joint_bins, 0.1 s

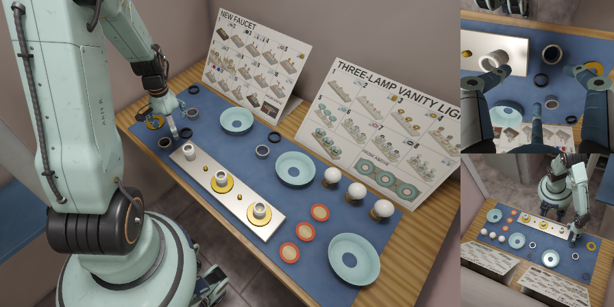R joints -42 21 123 -10 31 -17, 283 266 124, -1 -1 -100, 39 92 -2, 94, tips 0 -55 146, 47 27 147, -47 27 147. Torso joints 291. Base. Camera 41 -279 743, 39 42 -82, 69 -72 -4

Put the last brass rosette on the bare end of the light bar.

121 136 116 130 132 134 170 128 128 128 128 128 128 128 128 128 128 128 128 128
